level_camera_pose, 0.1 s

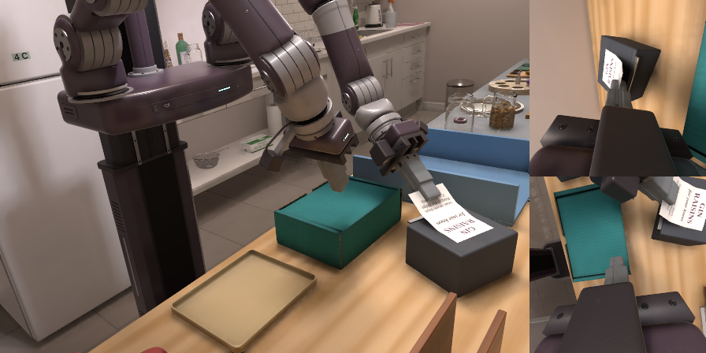R 95 284 630, 32 89 32, 73 -1 -68, 0. L 245 325 637, 34 61 -71, -26 79 55, 0. Base. Camera 1283, -4 39 92, 100 9 0
R524571407532589532573499432000 L561581409534561429474579555000 B500500500

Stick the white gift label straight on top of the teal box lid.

R524571408532589532573499432003 L562573407535561429473579555000
